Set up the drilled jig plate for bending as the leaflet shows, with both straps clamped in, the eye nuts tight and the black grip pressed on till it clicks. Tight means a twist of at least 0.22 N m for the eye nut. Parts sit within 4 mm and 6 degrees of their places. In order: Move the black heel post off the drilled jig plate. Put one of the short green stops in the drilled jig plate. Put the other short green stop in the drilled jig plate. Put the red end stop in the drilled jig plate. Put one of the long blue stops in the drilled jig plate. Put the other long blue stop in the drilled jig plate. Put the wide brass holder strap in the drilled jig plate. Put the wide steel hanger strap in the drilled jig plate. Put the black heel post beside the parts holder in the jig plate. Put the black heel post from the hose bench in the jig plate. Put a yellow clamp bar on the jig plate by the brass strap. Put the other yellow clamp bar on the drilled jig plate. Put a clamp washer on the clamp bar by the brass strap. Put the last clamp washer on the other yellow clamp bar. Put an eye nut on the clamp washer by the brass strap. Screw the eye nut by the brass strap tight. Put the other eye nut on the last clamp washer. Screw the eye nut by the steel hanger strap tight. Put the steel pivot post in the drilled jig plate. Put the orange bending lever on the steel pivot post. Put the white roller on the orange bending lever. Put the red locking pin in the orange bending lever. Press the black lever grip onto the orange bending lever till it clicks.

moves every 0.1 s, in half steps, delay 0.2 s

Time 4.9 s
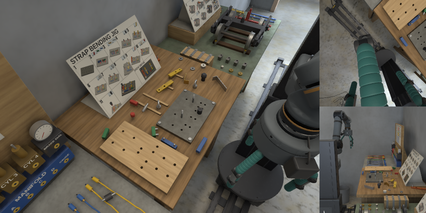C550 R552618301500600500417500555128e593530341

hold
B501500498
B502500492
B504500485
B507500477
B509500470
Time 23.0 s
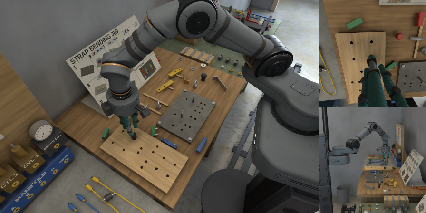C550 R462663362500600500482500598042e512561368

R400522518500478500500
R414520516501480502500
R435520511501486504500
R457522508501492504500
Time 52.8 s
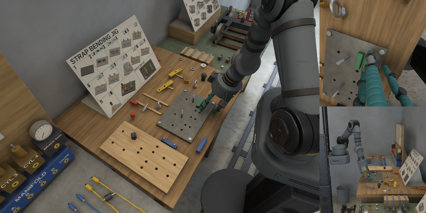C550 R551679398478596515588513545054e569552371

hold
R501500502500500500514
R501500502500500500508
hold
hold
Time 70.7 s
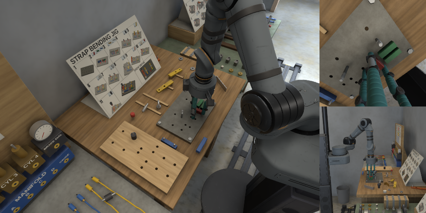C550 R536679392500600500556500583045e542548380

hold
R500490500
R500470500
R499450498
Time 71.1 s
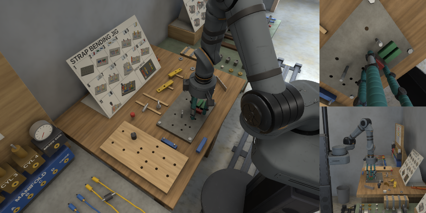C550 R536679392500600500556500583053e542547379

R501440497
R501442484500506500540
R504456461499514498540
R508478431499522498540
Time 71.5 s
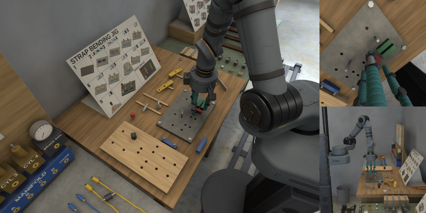C550 R536668392500600501556500583053e546538370

R514500405500532500536
R517514391500538500500e526508414
R518518388499538498500e539522395
R520516391499538498500e538518408
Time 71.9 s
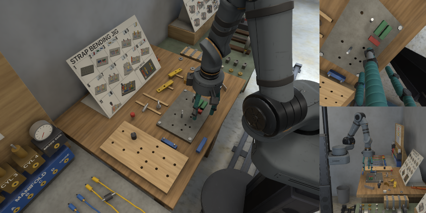C550 R539664375500600500572500570079e549535355

R517514405500532500500e525512434
R508514434500522500500e513506455
R503518459499514498500e503514476
R503518476499508498500e497514492
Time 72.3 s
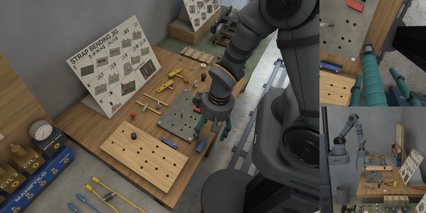C550 R542668352500600500588500548094e555538339

R502514489
R499512498
R498508501
hold
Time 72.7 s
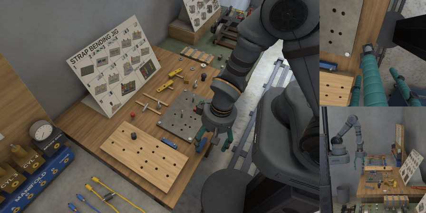C550 R543672349500600500589500545094e554541339

hold
R500514500
R499528498
R499530498
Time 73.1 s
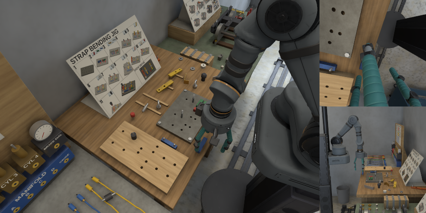C550 R543673349500600500589500545094e553542340

R499528498
R500524500e494522509
R500518500e501518504
Re503508501
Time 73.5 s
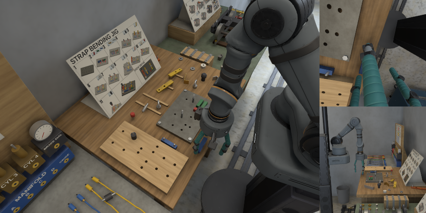C550 R542680349500600500589500545094e549548343

R500502500
hold
R500500500500500500478
hold
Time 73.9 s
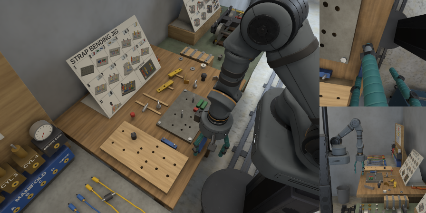C550 R542681349500600500589500545094e549549343

hold
hold
hold
hold
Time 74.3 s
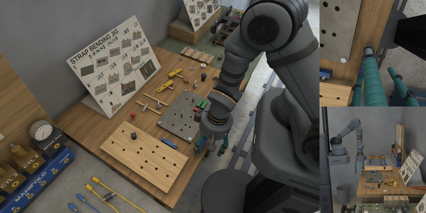C550 R542681349500600500589500545083e549549342

hold
hold
R500482500
R500462500
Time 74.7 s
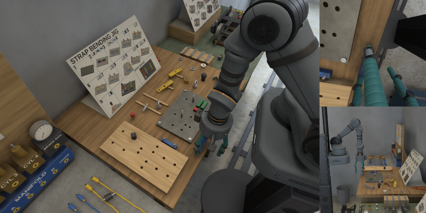C550 R542681349500600500589500545082e549549342

R497454509
R493456522
R483472549
R472488575
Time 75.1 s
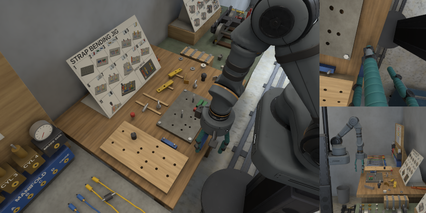C550 R542672351500600500589500545082e554541339

R468496590
R467498593
R474500581
R478504564
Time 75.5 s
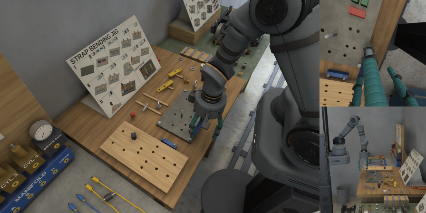C550 R535670369501600499589499545082e550543349

R486514539
R494522516501500502500
R499520503
R500512500
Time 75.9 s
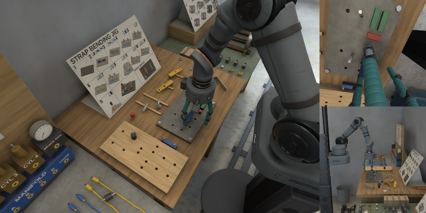C550 R532672379501600499589500545082e547547356

R499506498
R500504500
hold
hold
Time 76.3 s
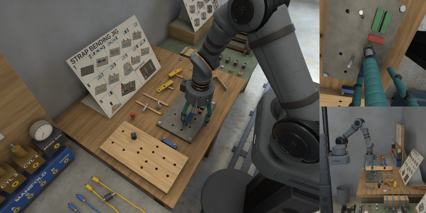C550 R532675379500600500589500545082e546549357

hold
R499500498
R499506498500502500500
R499510498
R500510500
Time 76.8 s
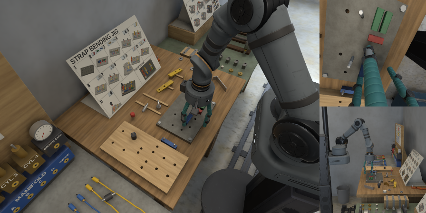C550 R532676379500600499590500544082e546549358

R500510500
R500510500
R502510499
R502510499
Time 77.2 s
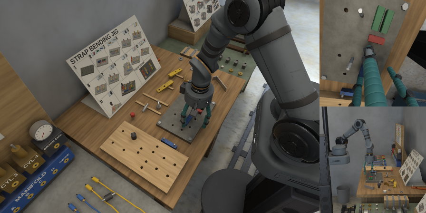C550 R532678379500600500590500544082e545551359

R502506499
R502502499
R500498500
hold
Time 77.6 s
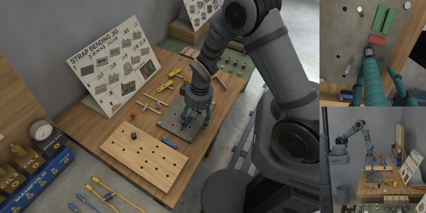C550 R532680379500600500590500544082e545552359

hold
hold
hold
hold
R502500499500500500514
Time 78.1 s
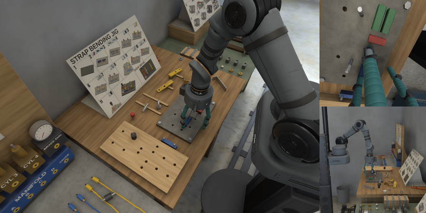C550 R532680379500600500590500544082e545552359

R502500499500500500508
hold
hold
R498490501
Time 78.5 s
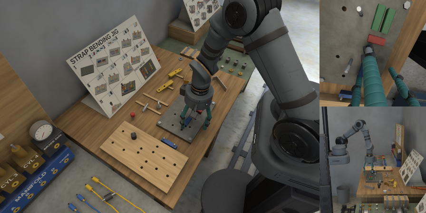C550 R532680379500600500590500544090e545552359

R500468500
R500448500
R500436500
R500432500498500501500
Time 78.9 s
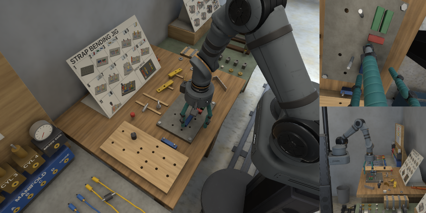C550 R532671379500600500590500544090e547547356

R496430498497498502500
R488444489490492507505
R472470473475482517500
R456492465465476527500
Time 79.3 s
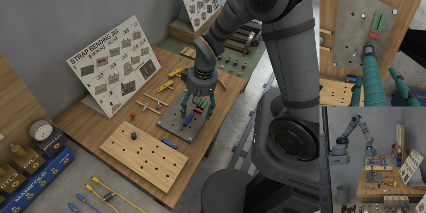C550 R531659378497600497588504547090e552538350

R449506465462474533500
R449512462463472538500
R448510460465474541500e500554563
R448510460466476543500
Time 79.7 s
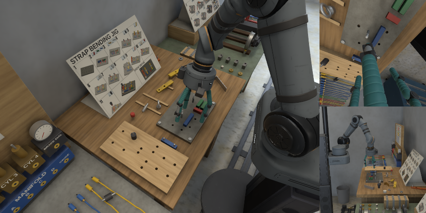C550 R521659369479593469573536558095e552543360

R451510461467478544503
R456516467471482542503
R465528473478486535503
R477536482485492525494
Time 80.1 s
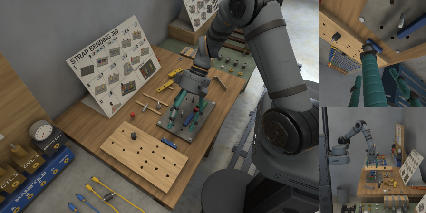C550 R510661361462573443547568556098e550557374

R489540491
R498538497499500503500
R500526500
R500516500
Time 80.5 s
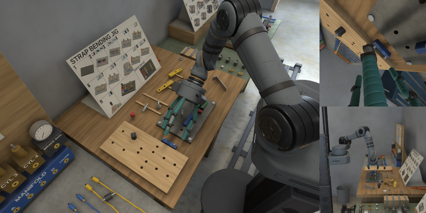C550 R507670358457564437536577553092e548569382

R500508500
R500504500
hold
hold
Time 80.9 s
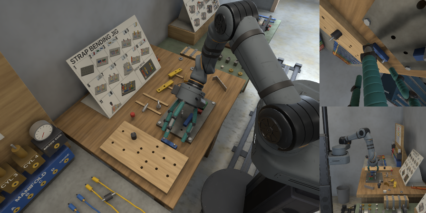C550 R507672358456564437537577553092e547570382

R498512494
R495522489
R493520486
R492516488
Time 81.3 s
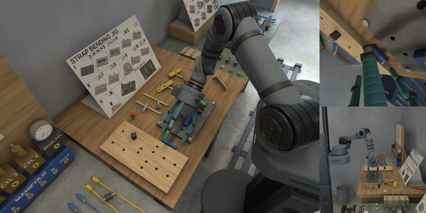C550 R507675357456564437537577553092e547572382

R492514488
R492512488
R491512487
R494512487
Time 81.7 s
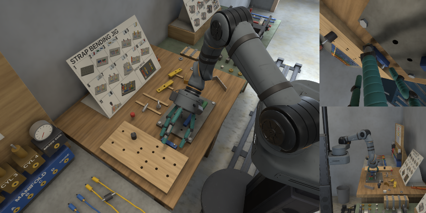C550 R505678354456564437537577553092e545575382

R495506493
hold
R499502498500498500480
hold
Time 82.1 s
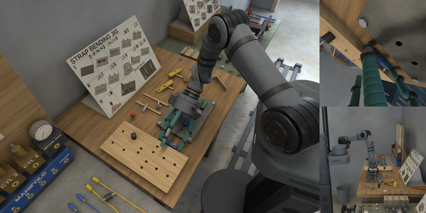C550 R504679353456565437537576553092e544576381

hold
hold
R500500500
hold
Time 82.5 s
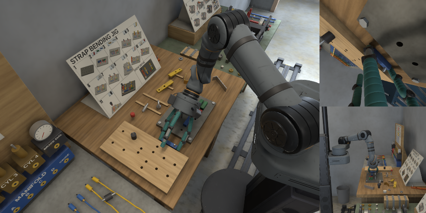C550 R504679353457565437536576553082e544576381

hold
hold
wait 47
R500480500
R500458500
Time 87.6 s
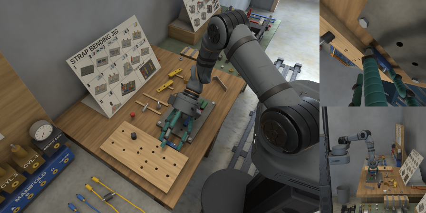C550 R504679353457564437536576553082e544576381

R502448499
R499448496500500500500
R493452486508500494500
R488460472518500487500
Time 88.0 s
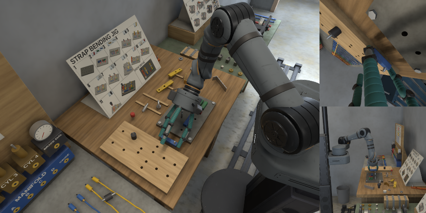C550 R504670353457565437537576554082e545567377

R484480455528498481500
R480498446535498476500
R479508444538500474500
R479508444538500474500
